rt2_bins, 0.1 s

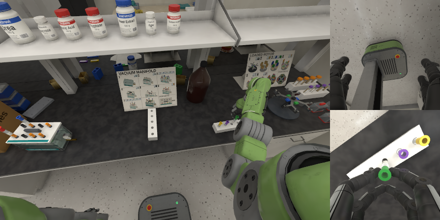R 522 -546 1017, 0 0 -100, 50 87 0, 10, tips 19 -13 146, 18 13 145, -18 6 145, -18 -5 145. L 98 435 694, -7 -28 -96, 97 -26 0, 126, tips 18 74 147, 18 -74 147, -18 -74 147, -18 74 147. Base. Head -8 51. Camera 107 -11 1686, 62 -9 -78, -14 -99 0

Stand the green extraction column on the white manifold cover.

0 131 131 133 128 128 128 255 128 128 128 128 128 128 128 128 128 128 128 128 128 128 128 128 128 128 0 128 128 128 128 128 128 128 128 128 128 128 128 128 128 128 128 128
